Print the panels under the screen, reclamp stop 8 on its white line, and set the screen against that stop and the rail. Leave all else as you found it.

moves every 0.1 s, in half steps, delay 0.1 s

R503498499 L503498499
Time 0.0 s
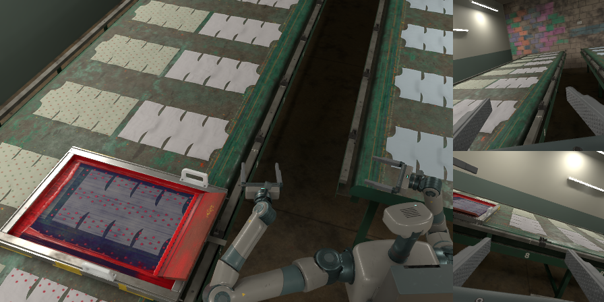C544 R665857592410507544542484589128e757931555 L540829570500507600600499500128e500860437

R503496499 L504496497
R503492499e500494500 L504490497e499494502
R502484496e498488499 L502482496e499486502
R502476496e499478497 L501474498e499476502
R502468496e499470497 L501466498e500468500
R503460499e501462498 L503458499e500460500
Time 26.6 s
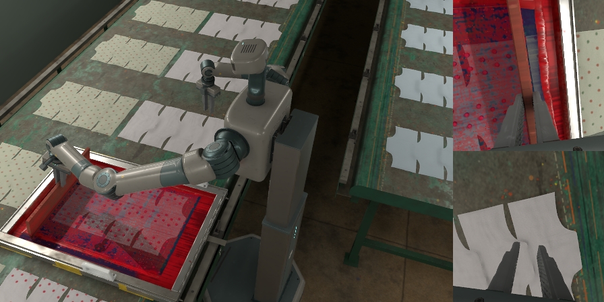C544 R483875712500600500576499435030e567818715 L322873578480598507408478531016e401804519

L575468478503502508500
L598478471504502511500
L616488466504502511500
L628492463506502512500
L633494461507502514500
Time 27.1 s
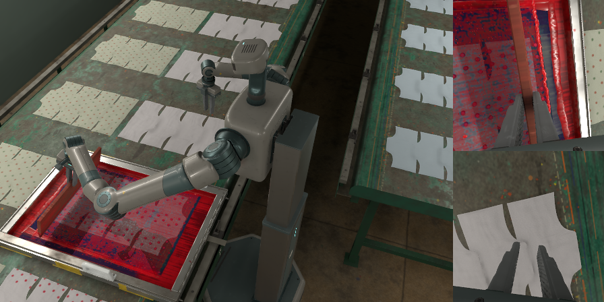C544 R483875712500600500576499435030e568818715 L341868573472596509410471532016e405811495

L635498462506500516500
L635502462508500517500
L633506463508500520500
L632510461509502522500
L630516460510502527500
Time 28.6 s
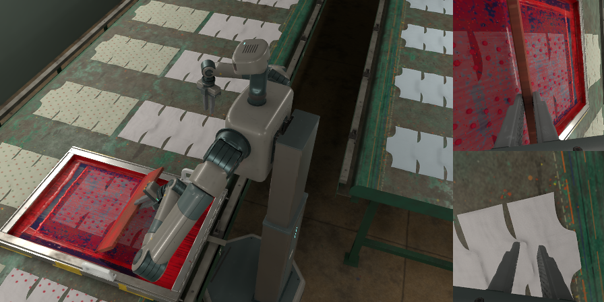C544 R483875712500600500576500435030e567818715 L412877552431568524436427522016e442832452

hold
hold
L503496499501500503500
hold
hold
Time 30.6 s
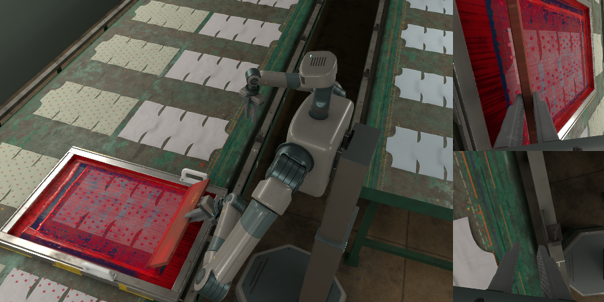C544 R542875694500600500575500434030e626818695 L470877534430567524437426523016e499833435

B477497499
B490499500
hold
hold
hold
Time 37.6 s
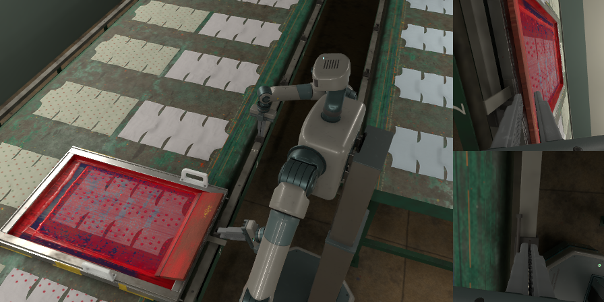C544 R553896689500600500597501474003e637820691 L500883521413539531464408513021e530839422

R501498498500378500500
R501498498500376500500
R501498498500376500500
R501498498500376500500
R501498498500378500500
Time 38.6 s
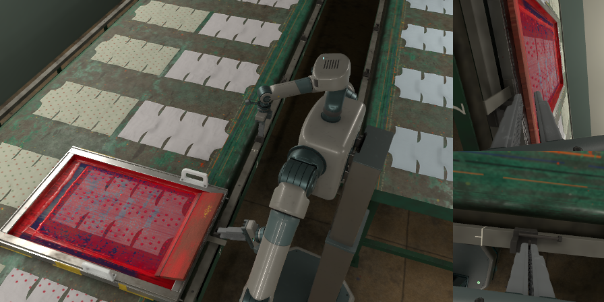C544 R553896688499600500531501595003e636811696 L500883521413539531464408513021e530839422

R492498474
R487498463
R484498455
R483498452
R483498452
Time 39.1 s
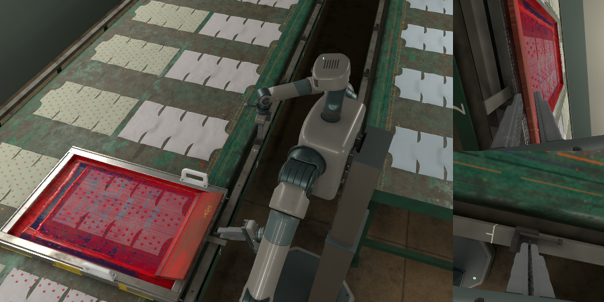C544 R551896683500600500527500596003e634813696 L500883521413539531464408513021e530839422

R484498455
R487498463
R490498471
R493498481
R495498487
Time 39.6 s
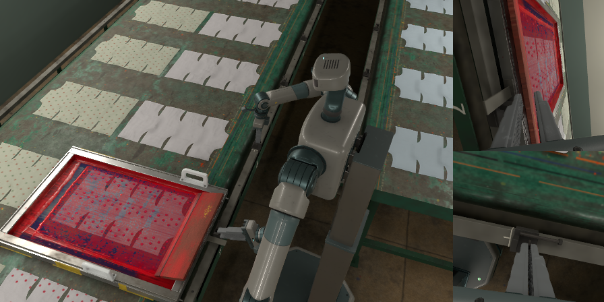C544 R548896675500600500527500596003e630817694 L500883521413539531464408513021e530839422

hold
hold
hold
hold
R500498500502520501500
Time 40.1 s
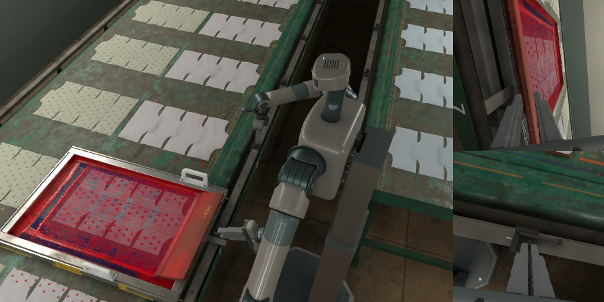C544 R548896674500600500527501596003e630818694 L500883521413539531464408513021e530839422

R500498500502540501500
R500498500502576501500
R500498500500606500500
R500498500500626500500
R500498500500636500500
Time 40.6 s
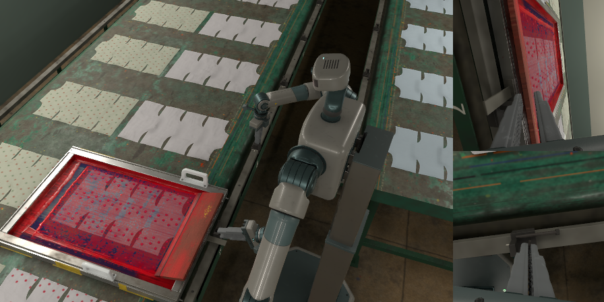C544 R548896674499600500565501576003e631820692 L500883521413539531464408513021e530839422

R500498500501640498500
R502498501501640498500
R502498501501640498500
R502498501500636500500
R502498501500614500500
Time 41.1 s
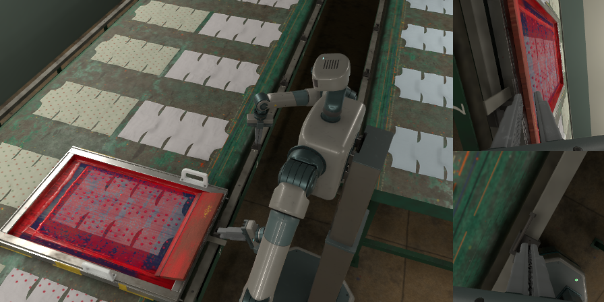C544 R548896674499600500599501490003e632828687 L499883521413539531464408513021e530839422

R502498501500588500500
R502498501500562500500
R502498501499546497500
R502498501499534497500
R502498501499528497500
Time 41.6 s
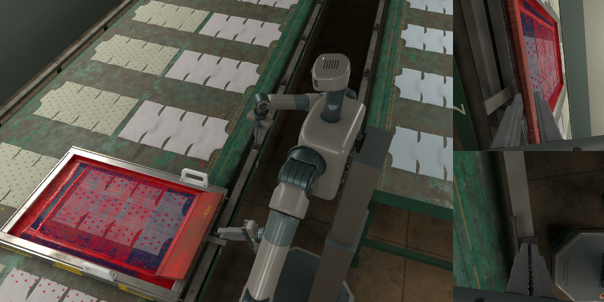C544 R547896674500600500579500438003e632835682 L499883521413539531464408513021e530839422

R504498502500520500500
R504498502500516500500
hold
hold
hold
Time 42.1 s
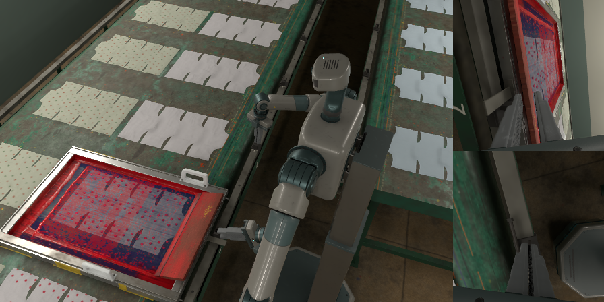C544 R547896674499600500575501434003e632835681 L499883521413539531464408513021e530839422

hold
R503498499500500500500
hold
hold
R503498499500502500500
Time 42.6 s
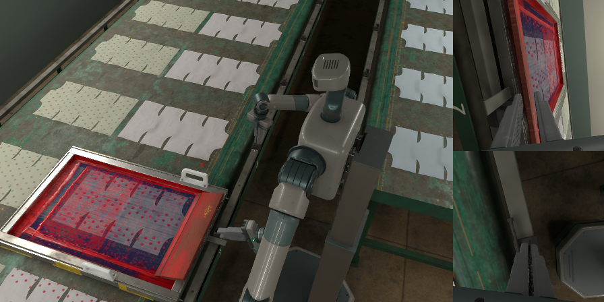C544 R547896674499600500575501434003e632835681 L499883521413539531464408513021e530839422

R503498499500502500517 L498498499500500500530
R502498501500504500500 L489494499501498498500
R502498501498506499500 L476488500
L453478500504498497500
R501492498 L431470501504496495500
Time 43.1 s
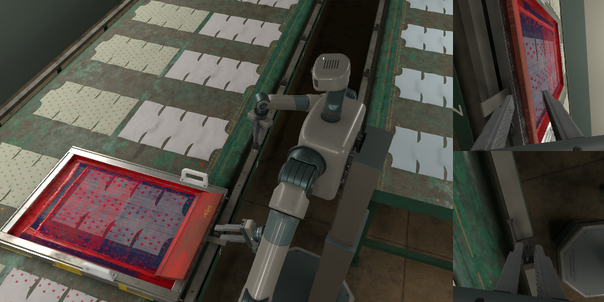C544 R548896675499600500574500432020e632835681 L496881521413539530463408512051e528838422

R501480498 L408460498507494494500
R500466496502498501500 L392456495509490491500
R494450493502492501500 L384454487513484486500e431446492
R483438485504484502500 L384458478520480481500e433438488
R465432475505474503500e454480522 L390464466525474476500e440430482
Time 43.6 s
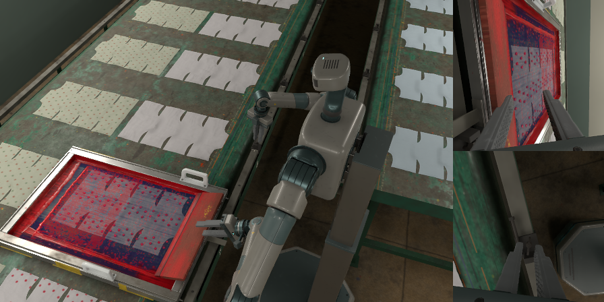C544 R546889674499600501576501435020e631833683 L474873520414544526455411502051e515829420

R448434460509462504500e436474527 L394470457529468472500
R430442447512450508500e418464532 L399474448533464467500
R417450436514440509500e404464530 L402478445536462466500
R409456430514434509500e393464525 L403480443537462464500
R405458429514432509500e389476510 L405482444538460463500
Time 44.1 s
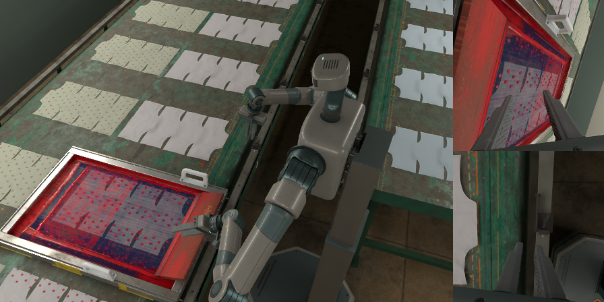C544 R532878663493599508593509465020e614827689 L453869510420557518440426470051e506813415

R404458428514430509500e387470506 L406482442538460463500
R403462425515430510500e386474497 L405482444537462464500
R401466424515430510500e388480489 L400486444537462464500
R398476421515430510500 L394494448534464465500
R395486417515430510500 L387502449533464467500
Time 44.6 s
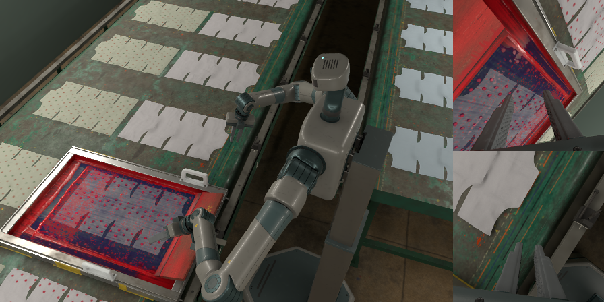C544 R512871648482598513598516515020e591823688 L432867498433573514437454437051e502797410

R390494415515430510500 L379510452532466469500
R385504410515430510500 L370518452532468471500
R384510409515430510500 L365524454529470472500
R383516407515430511500 L361526456528470473500
R383516407515430511500 L362528459528470473500
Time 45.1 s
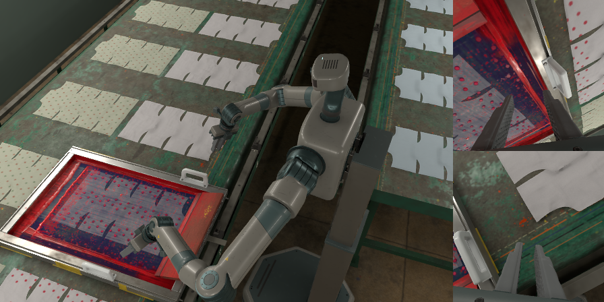C544 R488872630471595512577516562020e570824678 L405871488446583517448483417051e497798415

R384518408513430510500 L364528460527470475500
R391516413514434509500e416482449 L374526462525472476500
R404514422512442508500 L392524467521476479500
R423510435509452509500 L413520474518482482500
R444506454506466507500 L440514482512486488500
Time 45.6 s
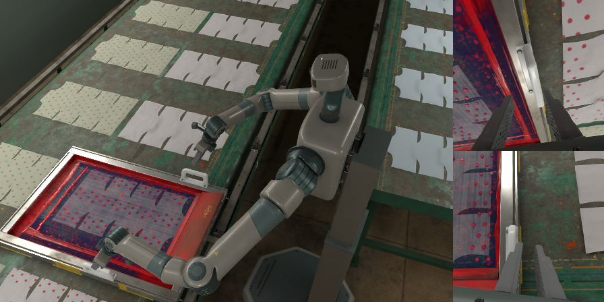C544 R466876613462592505542512590020e553821668 L379877480457587523463506407051e486806430

R467502471504478506500 L465508490508492493500
R484500486 L484502497
hold
R501498498500498500500
hold
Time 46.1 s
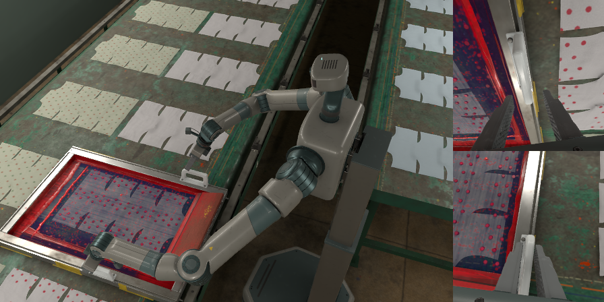C544 R461876609459591503533511594020e550820665 L374878479459588525467511406051e482807436

R502498501
hold
hold
R504498502
R505500504 L505494503
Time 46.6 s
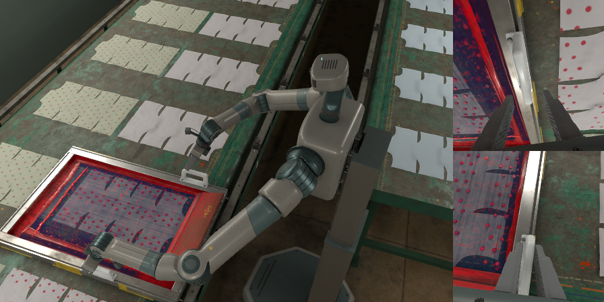C544 R461876609460591503532511594020e550820665 L374878479459588524467511406051e482807436

hold
hold
hold
R500506500500500500525 L500504504500498500495
R496516500 L495512506
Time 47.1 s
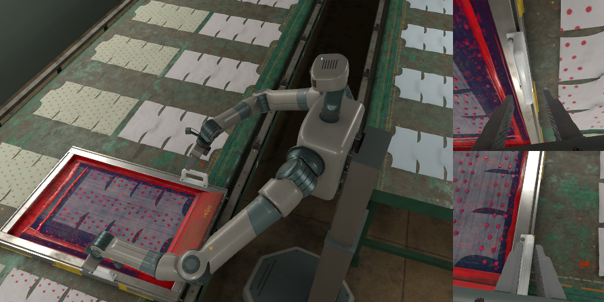C544 R461877609460591503533511594026e551820665 L374878479459588524467511406046e482807436

R487534500 L488528512
R479548501 L480542515
R475556501 L476550518
R475556501 L476550518
R479552501 L479546517
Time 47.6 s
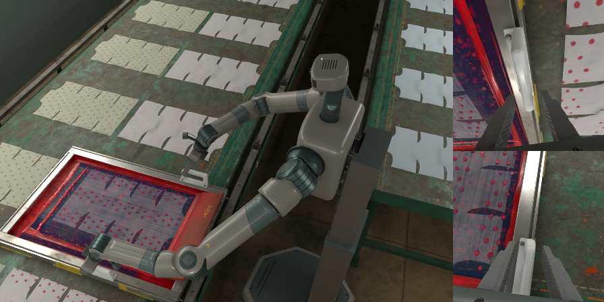C544 R457886609460592503533511594045e550824662 L370887482459588524468511406046e479811444

R482546500 L482540514
R488536503 L486530511
R490524502 L492520507
hold
R500504500 L501502503
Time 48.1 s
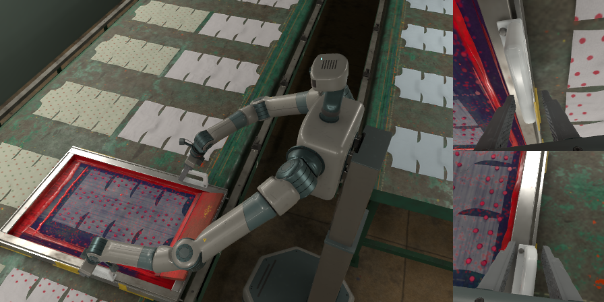C544 R453894610460592503533511594045e549826658 L367893484459588524468511406046e476814452

L502498501
hold
hold
hold
R502498501500500500460 L504496502499500502460
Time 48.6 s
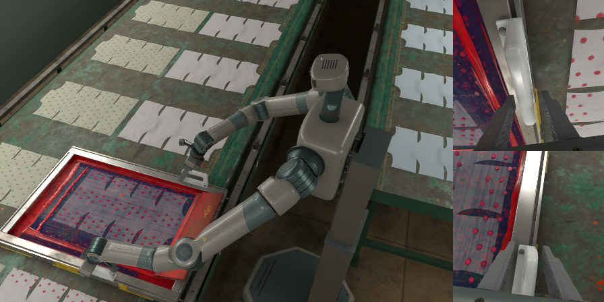C544 R453894610460592503533511594045e549826658 L366894484459588524468511406046e476814452

R502498501500500500460 L504496500499500502460
R502498501500500500461 L504496500499500502460
R502496496499500502500 L504496502500500500500
hold
R502496496
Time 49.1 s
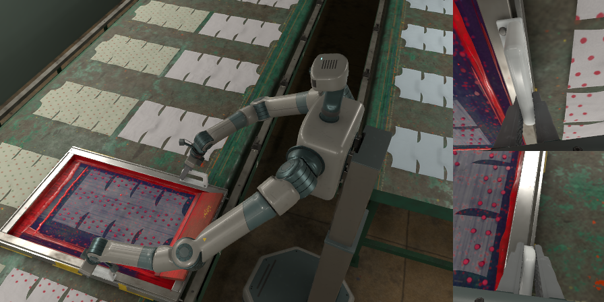C544 R454894610460592504533510594017e549826658 L366894484459588524468511406016e476814452

hold
hold
R502492496 L504492502
R500488496 L504488502
R500480496 L502478501
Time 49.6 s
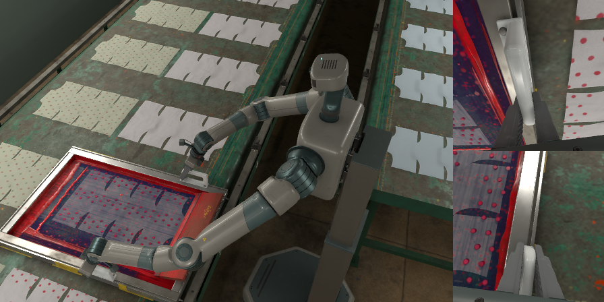C544 R454894610460592504533510594017e549826658 L366894484459588524468511406016e476814452

R500468496 L502468501499500502500
R498454495 L502452501
R497440496498500504500 L502436501
R497432496 L502428501
R497428501501500507500 L500424504503500508500
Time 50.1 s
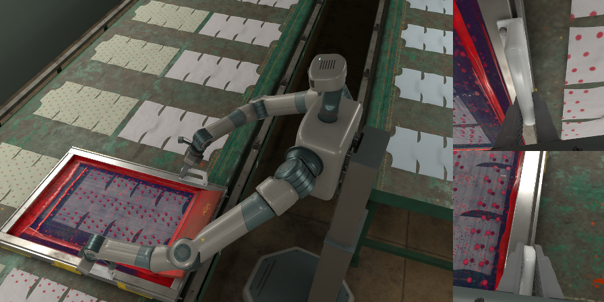C544 R453890610461592503533511594017e549825659 L366889483461589523468510406016e476812451

R500428509 L501426512e503478475
R504432520 L505430522
R512442536504500506500e505470531 L511438538
R518450555 L518448555
R526460576 L526458576
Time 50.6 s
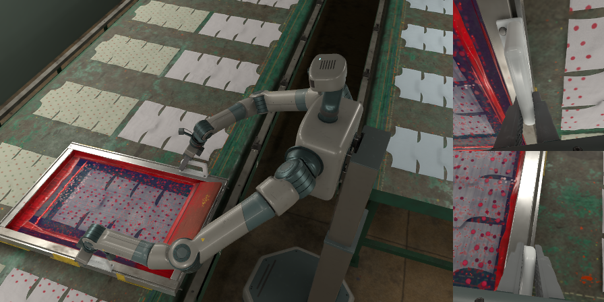C544 R454879614460592502533512594017e550819665 L367878488461589522468509406016e475807447

R533464593 L534460591
R541472606505500504500 L541468606
R544478614 L544474614506502510500
R548486618 L543480620
R546488622 L544484623
